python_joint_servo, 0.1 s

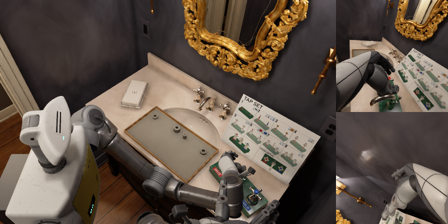R joints 60 33 -2 139 36 -101 122, 583 -148 688, 50 86 -13, 86 -51 -3, 104, tips 9 -10 133, 25 112 135, 7 113 135, -11 113 131. L joints 45 -11 -10 72 -63 -116 137, 696 190 282, 63 42 -65, 54 -84 -2, 41, tips 14 -22 134, 24 -79 136, 7 -80 135, -12 -80 132. Torso joints 920. Base. Camera 402 -435 1288, -1 67 -74, 100 0 -1
right.servo_j([1.050, 0.573, -0.035, 2.428, 0.630, -1.760, 2.125])
right.gripper.move(0.104)
right.move_thumb(0.009, -0.010, 0.133)
right.move_index(0.025, 0.112, 0.135)
right.move_middle(0.007, 0.113, 0.135)
right.move_ring(-0.011, 0.113, 0.131)
left.servo_j([0.792, -0.198, -0.166, 1.251, -1.101, -2.018, 2.395])
left.gripper.move(0.041)
left.move_thumb(0.014, -0.022, 0.134)
left.move_index(0.024, -0.079, 0.136)
left.move_middle(0.007, -0.080, 0.135)
left.move_ring(-0.012, -0.080, 0.132)
torso.move(0.920)
base.move(0.000, 0.000, 0.000)

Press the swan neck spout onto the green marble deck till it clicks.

left.servo_j([0.805, -0.210, -0.145, 1.255, -1.133, -2.016, 2.371])
left.move_index(0.024, -0.080, 0.135)
